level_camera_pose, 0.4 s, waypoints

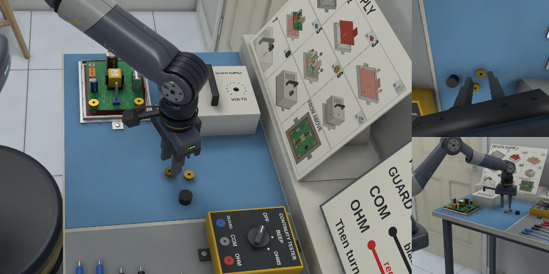R 41 842 675, 0 100 1, -50 -1 87, 31. Base. Camera 886, 10 74 66, 99 -13 0
R510710419500600501450499587031 B500500500

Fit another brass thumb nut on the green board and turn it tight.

R510717419501600501450500587031
